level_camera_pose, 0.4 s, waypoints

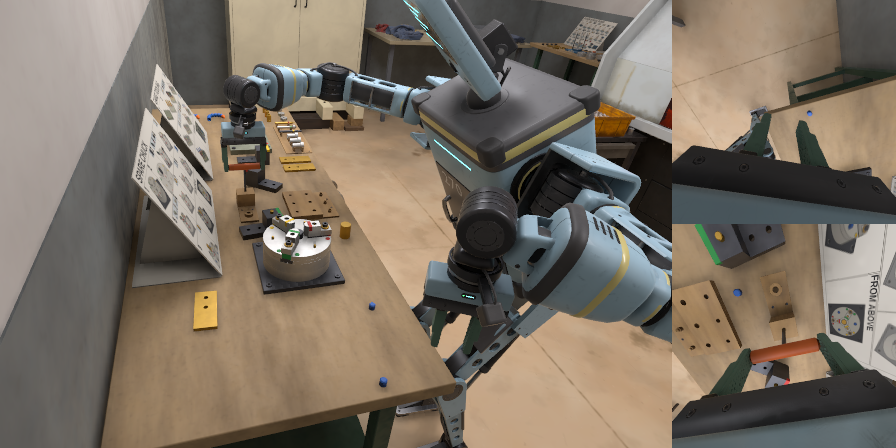R -216 533 1131, -1 100 3, -96 0 -29, 89. L 208 479 463, 0 100 0, -97 0 23, 36. Base. Camera 661, 4 53 85, 100 -8 0
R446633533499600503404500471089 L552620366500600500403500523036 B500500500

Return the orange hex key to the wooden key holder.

R446634533499600502404500471079
